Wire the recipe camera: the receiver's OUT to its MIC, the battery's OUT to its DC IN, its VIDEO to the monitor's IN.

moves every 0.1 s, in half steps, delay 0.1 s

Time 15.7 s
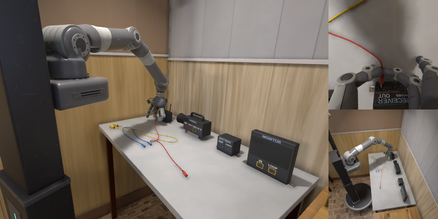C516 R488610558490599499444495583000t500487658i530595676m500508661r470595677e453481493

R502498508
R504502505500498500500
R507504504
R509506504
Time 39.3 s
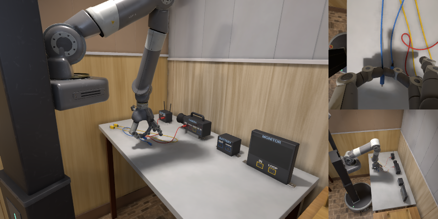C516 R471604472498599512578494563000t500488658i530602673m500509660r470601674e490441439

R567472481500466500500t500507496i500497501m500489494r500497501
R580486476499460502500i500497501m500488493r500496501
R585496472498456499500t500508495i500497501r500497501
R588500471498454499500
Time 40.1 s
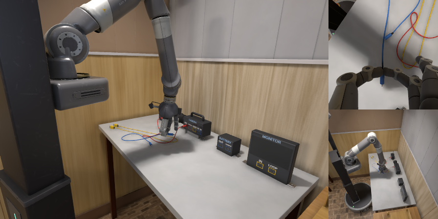C516 R506596460492599507523495597000t500488658i530595676m500508661r470595676e480435447

R589500469501456498500
R589500469499456497500
R586500470499454497500
R585500472499454497500
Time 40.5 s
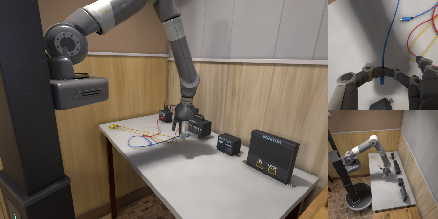C516 R526597454492600504487495599000t500488658i530595676m500508661r470595676e488441441

R587502473501456498500e534534477
R586504474500456500500
R582512479499460497500
R578526491499468497500
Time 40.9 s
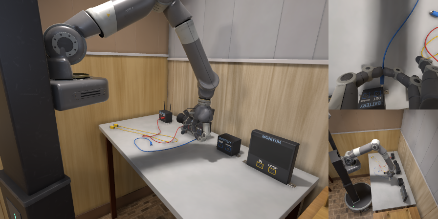C516 R543597448491600501458495590000t500488658i530595676m500508661r470595676e494447437

R565538502501478498500
R549546513501490498500
R532546516
R520536517
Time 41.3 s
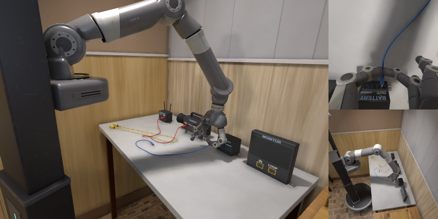C516 R557605447491600500442495581000t500488658i530595676m500508661r470595676e502460435

R513522513
Rt500507496m500489494r500499501
Rt500505497i500499501m500493496
Rt500504498i500501500m500494497
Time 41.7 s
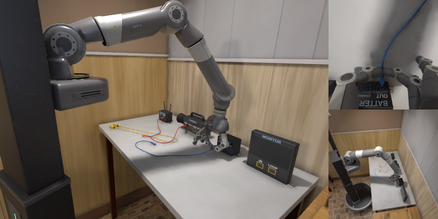C516 R561610450491600500442495582000t500488658i530595676m500508661r470595676e504466437

R500500500r500501499
Ri500502499r500502499
R500500500500498500500i500502499r500503499
hold
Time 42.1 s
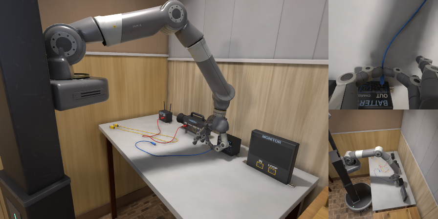C516 R561610450492600500442495581000t500488659i530596676m500508661r470596676e504466437

hold
R505498503
R512498508501502503500
R512502508
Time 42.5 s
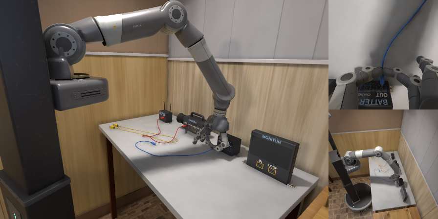C516 R562610451491600500442494581000t500488659i530597675m500508661r470597675e504467437

R508506505500500500500
R507506504
R506506506
R506500506
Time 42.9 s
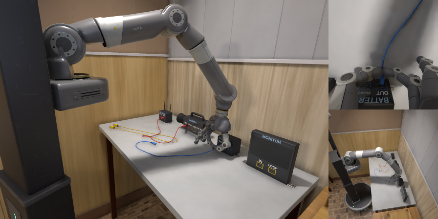C516 R564611452491600500442494581000t500488659i530597675m500508661r470597675e505470437

R505494503
R505490503m500493496
R507490504t500505497i500499500m500492495r500499500
Rt500506496m500491494
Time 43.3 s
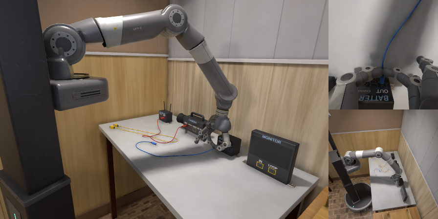C516 R564610452491600500442494582000t500488659i530597675m500508661r470597676e505469437

Rt500507496m500489494r500498500
Rt500507495i500499501m500488493
Rt500508495m500487492
Rt500510494i500501500m500484490r500502500
R507496507502494497500t500516489i500503498m500475482r500504499
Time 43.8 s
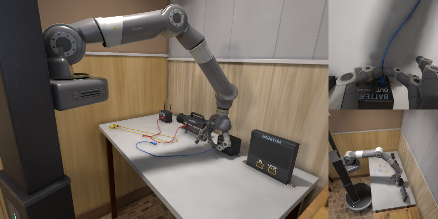C516 R564610452491600500442494582000t500488659i530596676m500508661r470596676e505469437

R511494509504488493500t500521485i500502499m500469475r500502499
R513492509505486492500i500500499m500468474r500499500
R515492510504488493500t500522484i500498501r500498501
R517490514r500498501
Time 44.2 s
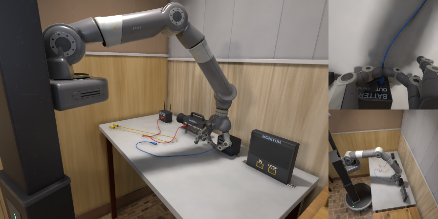C516 R565610452494600502435495576000t500488659i530596675m500508661r470597675e505468436

R520490517m500467473r500498501
R523490520502498497500
R525488521
hold
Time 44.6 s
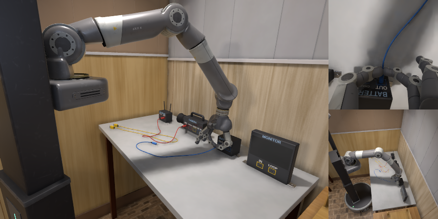C516 R566610453493600502435494576000t500488660i530595676m500508662r470595676e505469436

hold
R520488517
R517486518
R508490510
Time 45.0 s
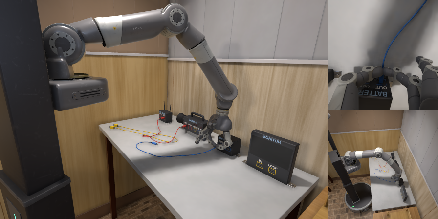C516 R565610453493600502435494576000t500488660i530595676m500508662r470595676e505469436

R501496503t500522483
R498498499t500516488i500507497m500476481r500507496
Rt500503494i500517491m500494492r500517491
Rt500493498i500526483m500508498r500522487
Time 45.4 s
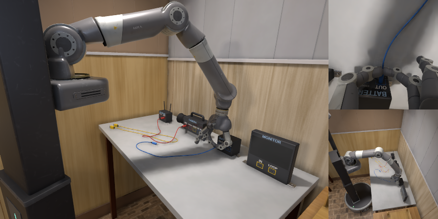C516 R565610453495600502435495576000t500488660i530599674m500508662r470598674e505468435

Rt500492498i500521485m500511498r500520487
Rt500492499i500514489m500512500r500514489
Rt500496500m500506501r500508493
Rm500501501
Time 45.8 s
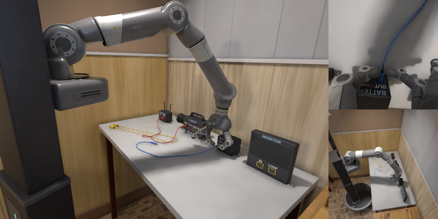C516 R565610453495600503434495575016t500480657i530624657m500519659r470621660e505467435

Rr500505496
hold
Rr500504496
Rr500501499
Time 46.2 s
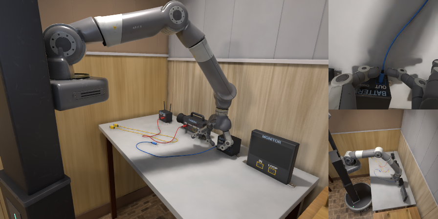C516 R565610453495600503434495575015t500480658i530625657m500518660r470625657e505467435

hold
R498496499
R495480497
R488462492e486462503
R467448486500504500500
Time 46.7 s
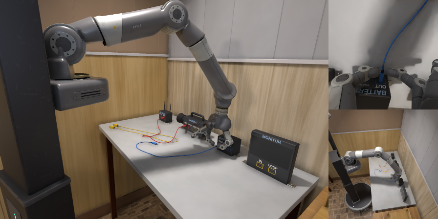C516 R565608453495600503434495575015t500480658i530625657m500518660r470625657e504465435

R442446484500510500500
R422460495499522502500
R410480514498534503500
R409494527497540505500
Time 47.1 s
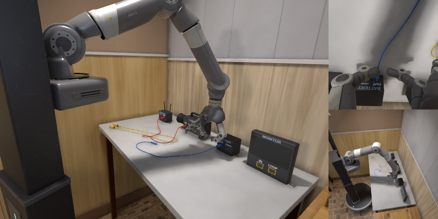C516 R551597451496600503444495583015t500480658i530625657m500518660r470625657e495447437

R412498533497544505500
R411500535500544504500
R409500534500544504500e459474538
R409500534500544504500e458476539
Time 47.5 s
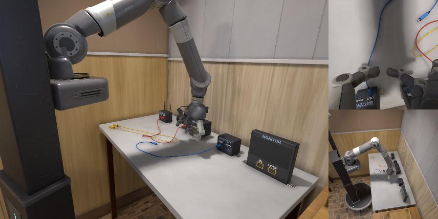C516 R533597457494600504471495596015t500480658i530625657m500518660r470625657e489442443

R409500534500544504500
R412500533500544504500
R410500532500544504500
R411500535501542503500
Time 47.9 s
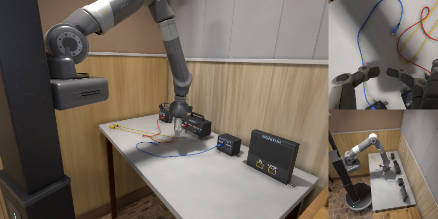C516 R511597466493600506510495599015t500480658i530625657m500518660r470625657e478436452

R411502535502542504500
R416508531502540504500
R426516526501536503500
R449526520501524503500
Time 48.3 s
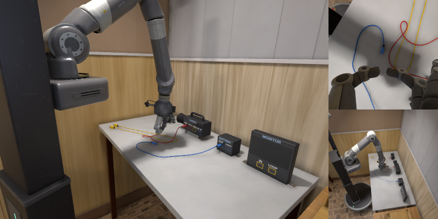C516 R492598473494599509541495591015t500480658i530625657m500518660r470625657e473434455

R472530510501514503500
R489520502
R497506501
hold
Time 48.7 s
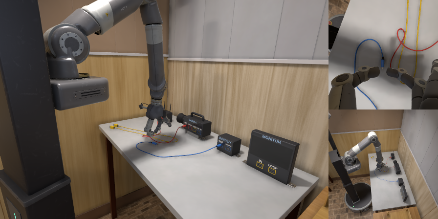C516 R486603475493599509550495586015t500480658i530625657m500518660r470625657e476437455

hold
hold
R493520507
R483540515
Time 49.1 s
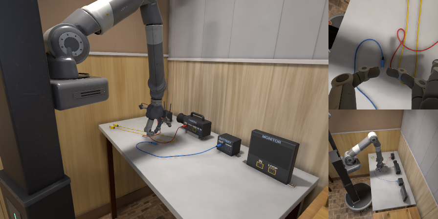C516 R486603476493599510550495587015t500480658i530625657m500518660r470625657e477439456

R482550517
R484550514
R488542507
R496530502
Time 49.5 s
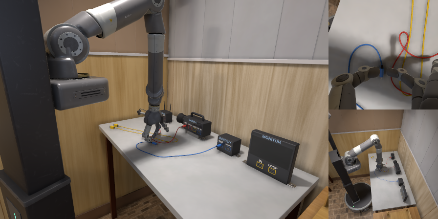C516 R482614479493599509550496587015t500480658i530625657m500518660r470625657e484449457

R500516500
hold
hold
Rt500504500m500496500
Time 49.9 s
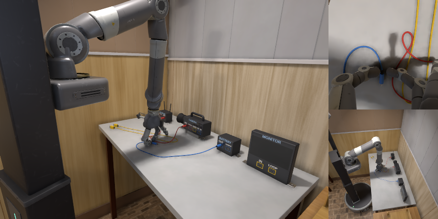C516 R482617479493599509550495587015t500480658i530625657m500518660r470625657e486451456

R500500500t500505500m500495500
Rm500495500
Rt500504500m500495500
Rt500503500m500495500
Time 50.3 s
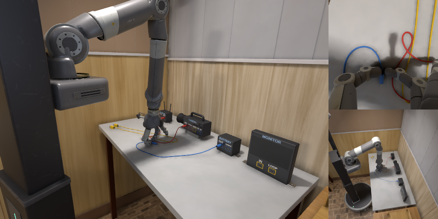C516 R482617479493599510550495587005t500484658i530625657m500513660r470625657e486451456

Rt500503500m500495500
Rt500504500m500496500
Rt500504500m500495500
Rt500504500m500499500
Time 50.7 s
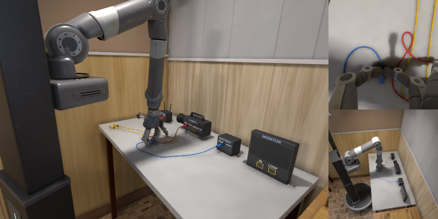C516 R482617479493599510550495587000t500487658i530625657m500508661r470625657e486451456

Rt500502499i500499501m500496498r500499501
Rt500504497i500496504m500493496r500495504
Ri500494505r500494505
Rr500493506
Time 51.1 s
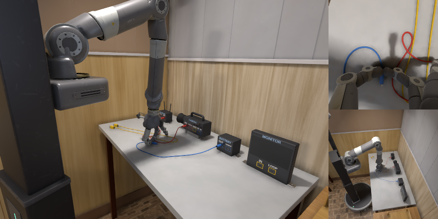C516 R482617479493599510550495587000t500488659i530622660m500508661r470621660e486451456

R500498500i500496503m500492495r500492506
R500482500t500505497i500499501m500491495r500492506
R502460501i500500499r500493505
R504434500501496498500t500506496i500500499m500490494r500493505
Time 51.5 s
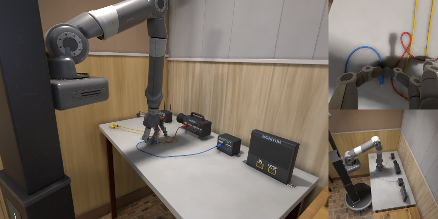C516 R482614479493599510550495587000t500487659i530614666m500508661r470613666e485450456

R513418499501490498500i500499501m500489494r500493504e427424510
R534426498503476499500i500492505m500488493r500494503
R557446501505462496500t500507496i500492505r500495503
R572474496505454496500t500508495i500496503m500487492r500493504
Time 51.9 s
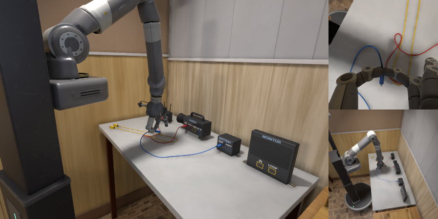C516 R489597479494599511534491594000t500487659i530606671m500508661r470605671e472434455

R579492496507450497500i500503498r500492504
R579500496507448497500
R578502498509450497500i500502499r500495502
R578500498511450498500
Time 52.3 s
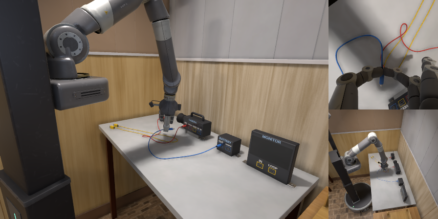C516 R506597478491599514495485599000t500487659i530609670m500508661r470597675e481437449

R579500496510450499500
R579502499508452498500e541532474
R577504502509454501500e540540478
R575508506509458501500
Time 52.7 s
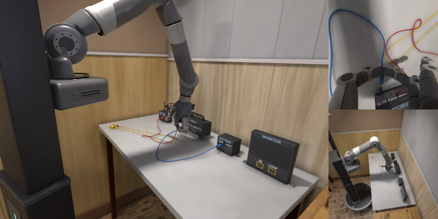C516 R523597478485597517458479588000t500487659i530607671m500508661r470596676e491444442

R573516509507466500500
R560528517503480499500
R544536524
R527534520
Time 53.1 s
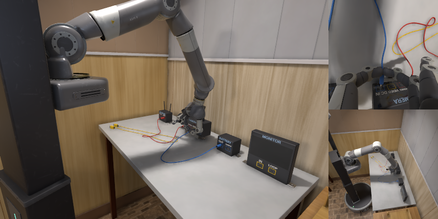C516 R537603481481597516444476579000t500487659i530607671m500508661r470596676e498456442

R516526513501500498500
R507514504
hold
hold
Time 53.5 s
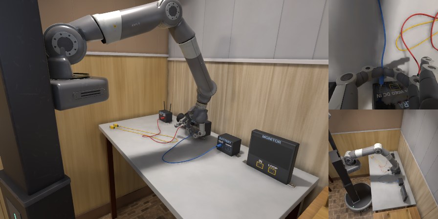C516 R539606483482597517444476579000t500487659i530607671m500508661r470596676e499461443

hold
hold
R502498504500496500500
R503496507500494500500
R503496507
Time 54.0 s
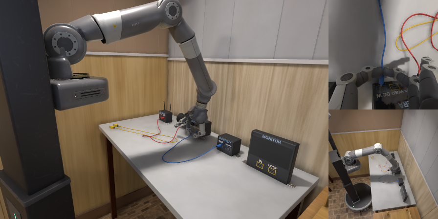C516 R539606483482597516442476578000t500487659i530607671m500508661r470596676e499461443

R504498505
R507504504
R507508504
R507508504
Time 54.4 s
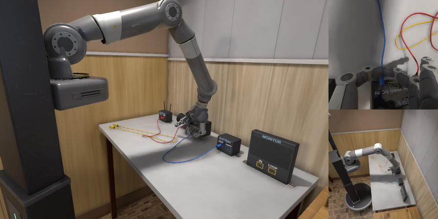C516 R540606485482597516442476578000t500487659i530607671m500508661r470596676e500462443

R508504505
R508498503
R506492502
R506490502
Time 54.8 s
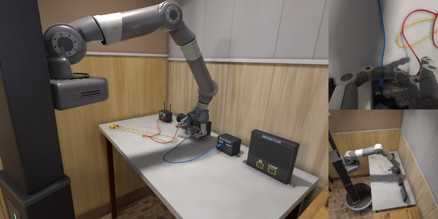C516 R542607485481597516442476578000t500488659i530607671m500508661r470596676e500463444

R508492503
R507494504500500500500
hold
hold
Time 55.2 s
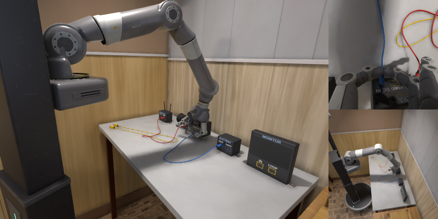C516 R542606485481597516442476578000t500487659i530607671m500508661r470596676e500463444

R506496502
Rt500510494m500484490r500501500
R509494504502496497500t500516489i500503498m500475482r500503499
R513492506504494493500t500520485m500469475r500502499
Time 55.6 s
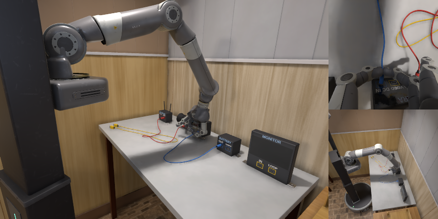C516 R542606485481597516442476578000t500487659i530607671m500508661r470596676e500463444

R515492507505494492500t500521485i500502499m500468474r500499500
R516492508506494494500t500521484r500498501
R517492511505496496500t500522484m500467473r500498501
R517490511
